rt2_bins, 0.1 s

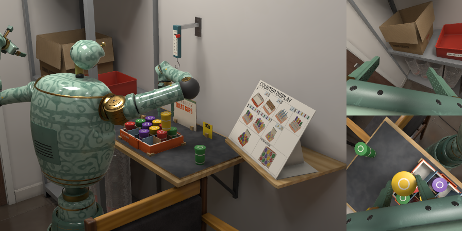R 370 -256 197, -25 -23 -94, -66 75 -1, 51. L 185 631 423, 82 41 -41, 16 -83 -53, 110. Base. Camera -1296 -1654 1033, 72 59 -36, 63 -78 -1

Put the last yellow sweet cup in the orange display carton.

0 116 141 129 128 127 118 149 128 128 128 128 128 128 0 128 128 128
